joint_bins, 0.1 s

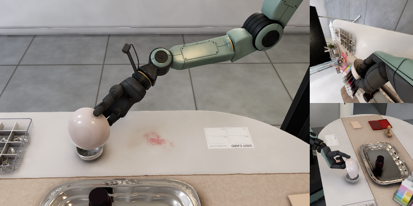R joints -20 15 71 60 -34 81, 693 370 134, 33 92 22, 56 0 -83, 7, tips 20 40 148, 30 70 148, 10 63 149, -14 52 68. Torso joints 717. Camera 495 883 674, 6 -73 -68, -100 -8 0

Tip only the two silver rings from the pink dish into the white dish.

128 128 128 128 128 128 0 128 128 128 128 128 128 128 128 128 128 128 128 128
